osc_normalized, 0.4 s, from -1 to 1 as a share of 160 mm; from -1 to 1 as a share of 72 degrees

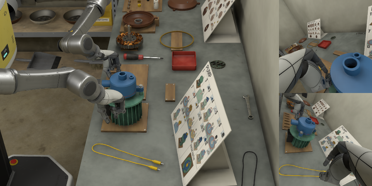R 582 -328 225, 0 0 -100, 71 70 0, 9, tips 16 32 134, 17 69 136, 7 47 81, -11 44 71. L 554 15 170, 20 -8 -98, -52 -85 -4, 9, tips 16 -32 134, 16 -69 136, 7 -47 80, -10 -43 71. Base. Camera 798 -1569 1246, -7 80 -59, 100 6 -4

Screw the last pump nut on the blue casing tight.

[0.000, 0.000, 0.000, 0.000, 0.000, 0.000, 0.82, 0.000, 0.000, 0.000, 0.000, 0.000, 0.000, 0.000, 0.000, 0.000, 0.000, 0.000, 0.000, 0.000, 0.000, 0.000, 0.000, 0.000, 0.000, 0.99, 0.006, -0.028, -0.002, 0.009, 0.055, 0.001, 0.000, 0.000, 0.000, 0.000, 0.000, 0.000, 0.000, 0.000, 0.000]
